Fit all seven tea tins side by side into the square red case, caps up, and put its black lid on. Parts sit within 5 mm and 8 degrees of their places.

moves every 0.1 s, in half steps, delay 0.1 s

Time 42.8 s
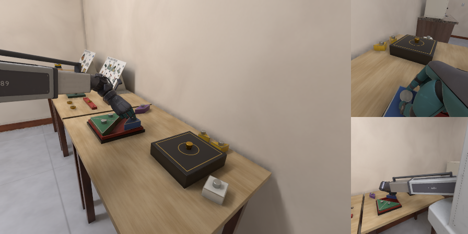C524 R450592448539584537568500427005t515530622i516565623m507533570r492529564l483531556e404546424

R504508499
R506508499
R506508499
R506510499
R506510499
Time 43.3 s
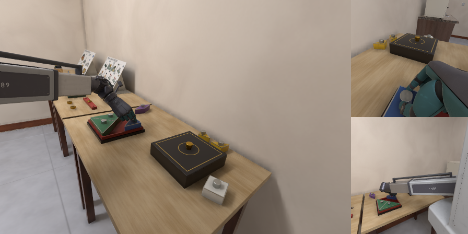C524 R451595448539584537568500427005t515530622i516565623m507533570r492529564l483531556e405548424

R507508497
R505508497
R502510499
hold
hold
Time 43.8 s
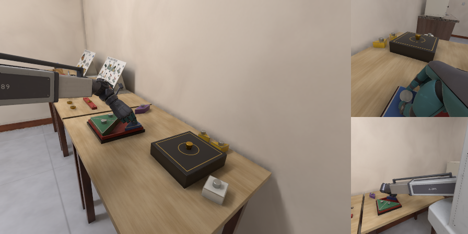C524 R452597448539584537568500427005t516530622i516565623m507533570r492529564l483531556e406550424

hold
R502500499
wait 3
Rt501512496i501489498r500500499
Rt500502500i500498500r500500499
Rt500499500i500501500r499500500
Rr499500500
Rt500500499i500501500r500500499
Rt500499500i500501500r500500499
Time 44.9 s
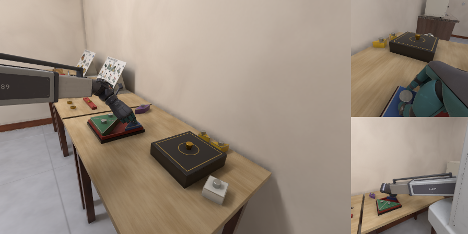C524 R452597448539584537568500427008t516527622i516567623m507533570r491529564l483531556e406550424

R502500500t500496500i500505500m500500501r500500501l500500501
Rt500493500i500507500m500500506r500500503l500501504
Rt499495500m499501506r500501509l500500506
Rm499502510l500500507
Ri499500500m499501505r500501505l500500509
Rm500501503r500502506l500501508
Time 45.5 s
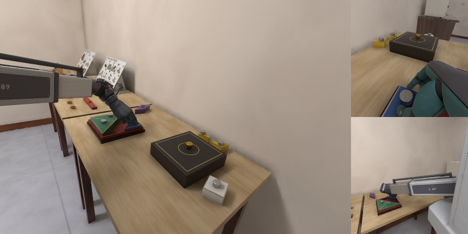C524 R451597448539584537568500427018t515521622i516574623m507534577r492529571l482531562e406550424

R504496499m500501503r500501503l500500505
R504484501r499501503l500501504
R504474511500496500500i500501500m500501503
R503468531500488500500t500497500i500504500m500501503
R503470556502478499500m500501503
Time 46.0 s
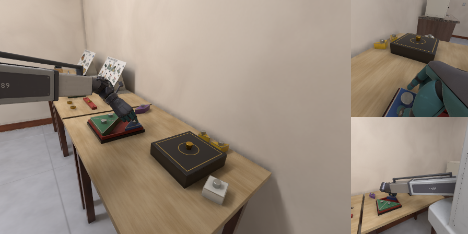C524 R452594449539584537569500428019t515521622i515573623m507535583r491531578l482532570e406548425

R502482577502472499500
R502494585502468499500m500501502
R503498589502466499500
R503498591502464499500
R503500589504464499500
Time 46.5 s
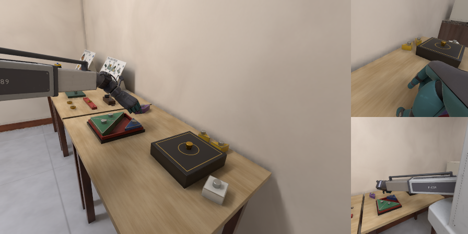C524 R452590470529584547586500448024t515518622i515577623m507537586r491531578l482532570e407545435

R503500589504466499500
R503498589504466499500
R505498590504466499500
R504498585504466501500
R502500579504470501500
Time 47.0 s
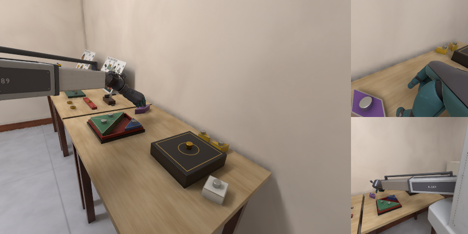C524 R451590496513583555598500478024t515518622i515577623m507537587r491531578l482532570e412546447

R504500563502476500500
R503500540502484500500
R502500517502492499500
hold
hold
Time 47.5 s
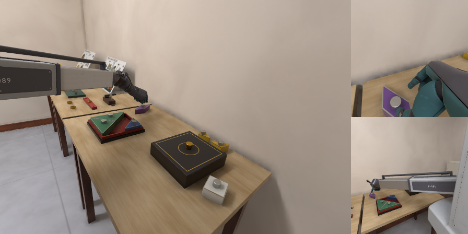C524 R451590511502582557600500497024t515518622i515577623m507537587r491531578l482532570e417546456

R503506513
R502512525
R502520527
R503526523
R503526515
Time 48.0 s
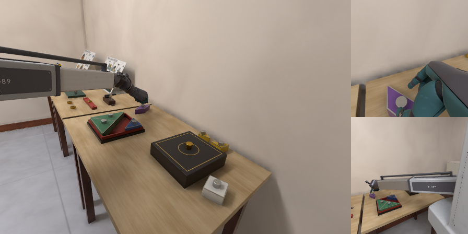C524 R451593515502582558600499497024t515518622i515577623m507537587r491531578l482532570e417549460

R503526507t500502500i500503500
R502520500t500503500i500500499
R502514499i500500499
Ri500498500
Ri500496501
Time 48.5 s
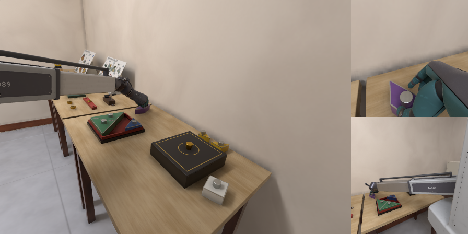C524 R451600517502582558600499497022t515520622i515577623m507537587r491531578l482532570e417554462

Rt500504499i500495500m500499500l501500500
R500500500t500501500i500499500l501500501
Rt500504500i500498500
Rt500504500i500495500
R502498499i500493500
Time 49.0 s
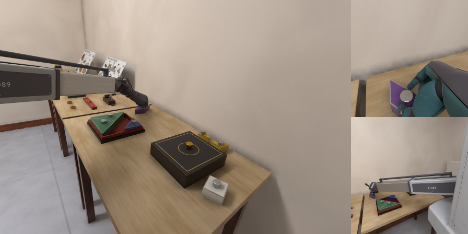C524 R451600517502582558600499497017t515523622i515574623m507536587r491531578l482532570e417555462

Rt499504500i500492499
Rt500504500i501494499
Rt500504500
Rt500504499
Rt501510496i501490498m500499497r500499496l501500497
Rt502517494i502483496m500498496l502499496
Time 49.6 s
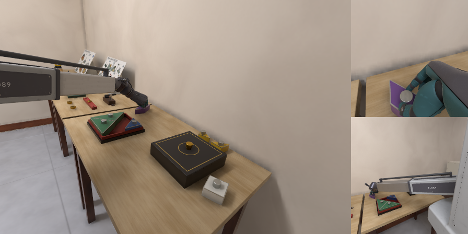C524 R451600517502582558600499497009t515528622i516566622m507536587r491531578l482532571e417555462

Rm500498496r501499496
Rm500498496r501499496l502499496
Rm500498496r500499496l501499496
Rm500499496r500499496l501499496
Rm500499496r500499496l501500496
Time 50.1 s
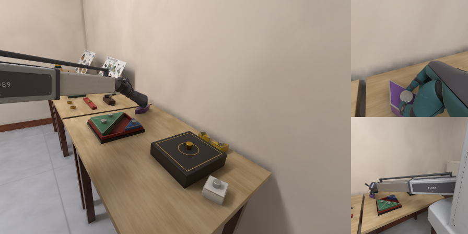C524 R451600517502582558600499497006t515529622i515565622m507534581r492530574l483531565e417555462

Rm500499496r500499496l501500497
R502496499m500499496r500499496l501500497
R502486499500498502500m500499496r500499496l500500498
R501472494
R498452481500492500500m500500497r500500496l500501499
R496438466500484500500
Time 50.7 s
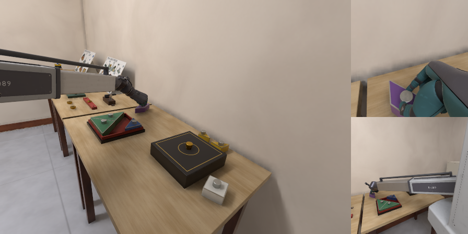C524 R451597517501582558600500498005t515529622i515565622m507532574r492528567l483530558e417552461

R493442451502476500500
R490456438502470500500m500500497r500501498
R487468433500466500500
R487480433500466500500
R489490434500466500500
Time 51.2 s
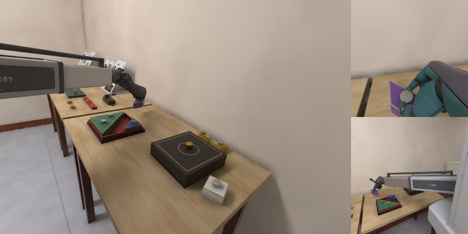C524 R448584503488582556598500521005t515529622i515565622m507532570r492529565l483531557e421540442

R489496434500464500500
R487498435501464502500
R487498433501466502500
R489500434500466500500
R489502436498466500500
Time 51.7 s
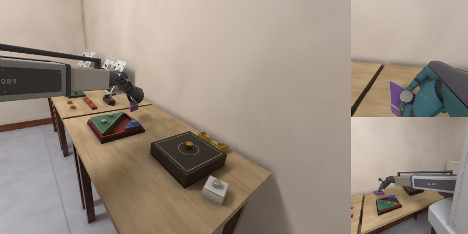C524 R443582485470581550586500552005t515529622i515565622m507532570r492529565l483531557e427539419

R488500438500466502500
R489500442500468502500
R491502453500474502500
R494502466500480502500
R498502481500488502500
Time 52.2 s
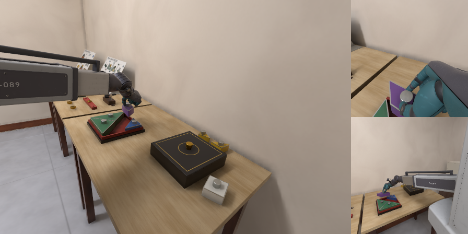C524 R439582468457581540567499574005t515529622i515565622m507532570r492529565l483531557e433539404

hold
R502500499
hold
hold
R502504499
R500508498
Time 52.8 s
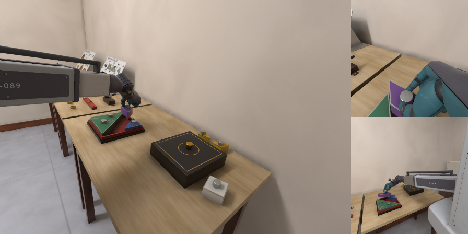C524 R438582466455581537563500577005t515529622i515565622m507532570r492529565l483531557e434539402

R500508500
R500508500
R502508500
R502508500500500498500
R500508498
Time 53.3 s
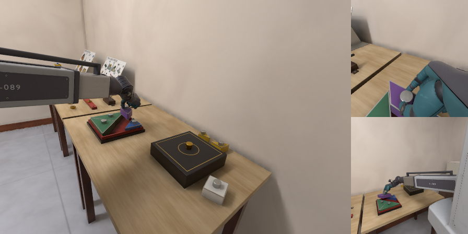C524 R438585466455581537563500577005t515529622i515565622m507532570r492529565l483531557e434541402

R500510498
R502510500
R502510500
R502510499
R502508499
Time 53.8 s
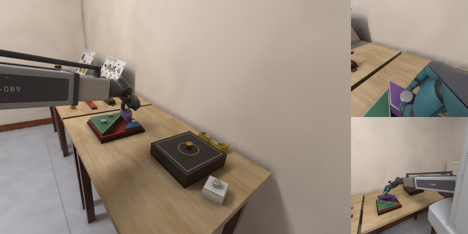C524 R438588466455581537563499577005t515529622i515565622m507532570r492529565l483531557e433544403

R502508499500498500500
R502508499
R502508499500498500500
R502508499
R502510499
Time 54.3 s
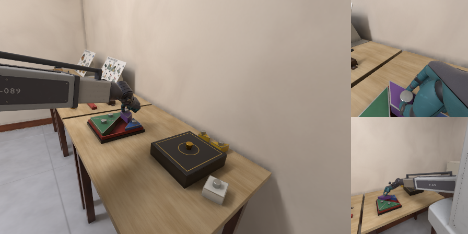C524 R437591466455582536562499578005t515529622i515565622m507532570r492529565l483531557e434546403

R502510499
R502508499
R504508501500498500500
R503508503t503516494r499500498
R503508503
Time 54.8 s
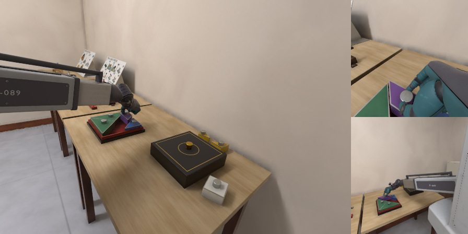C524 R438594466455582536562499579005t515529622i515565622m507532570r492529565l483531557e434548403

R503508503
R503508503502498500500
R503508505
R503508503
R504508501
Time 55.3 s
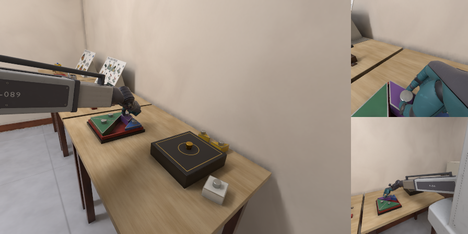C524 R438596468454581536561499579005t516529621i515565622m507532570r492529564l483531557e435551404

R502508500
hold
R502502499
hold
hold
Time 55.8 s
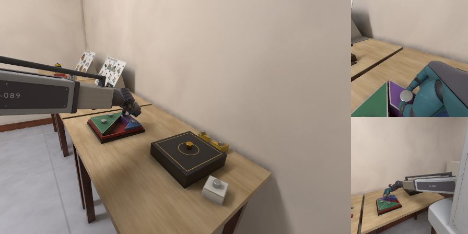C524 R438598468454581536561499580005t516529621i515565622m507532570r492529564l483531557e435552405

Rt501512496i502488497l501500500
Rt500504499i500496499r500500499l501500500
Rt500499500i500501500r500500501l500500501
Rr500500501l500500501
Ri500501500r499500500
Rt500499500i500501500r500500499
Rt500497500i500503500
Rt500496500i500504500
Ri500503500m500500502r500500501l500500501
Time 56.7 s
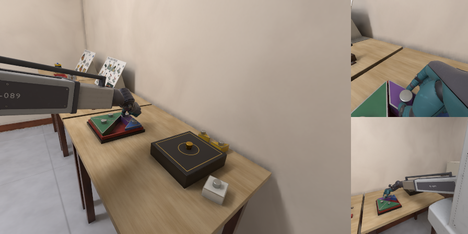C524 R438598468454581536561499579009t516526621i516568622m507532570r492529565l483531557e435552405

Rt500497500i500502500m500501507r499501505l500499505
R502496499t499498500i499502500m500500509r500501505l500499507
R502484499m499503510l500501508
R507472497t499497500i499504500m499502506r500501503
R529464490500504500500t499496500i500505500m500501504r499501503l500501504
